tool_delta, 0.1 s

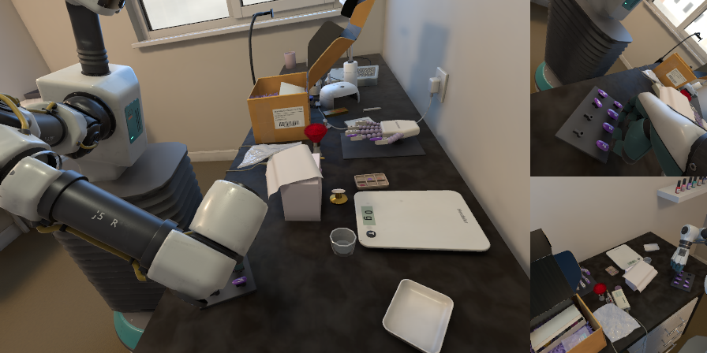R -118 402 352, 0 100 4, -26 -4 96, 5, tips 18 33 106, 18 62 108, 6 43 74, -10 40 66, -22 39 59. Base. Camera 1195, -9 55 83, 99 16 0

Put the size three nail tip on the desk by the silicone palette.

R500500515500500500499t500500500i500500500m500500500r500500500l500500500 B500500500
